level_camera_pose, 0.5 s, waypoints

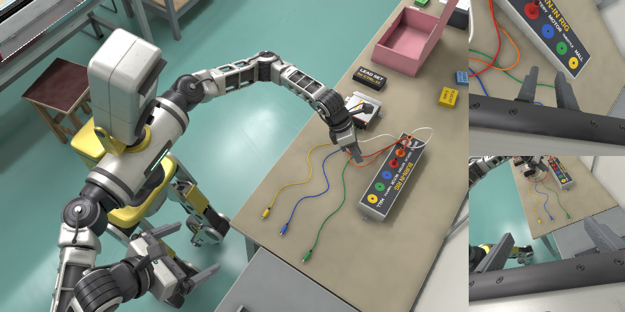R -133 750 267, 61 57 55, 68 -1 -74, 110. L 304 1037 648, 47 82 -32, -10 -31 -94, 27. Base. Camera 1163, -6 84 54, 100 7 0
R467688317561557555568499426110 L576759412547582468490469406027 B500500500

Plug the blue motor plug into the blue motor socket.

L546758393516594470538466414027
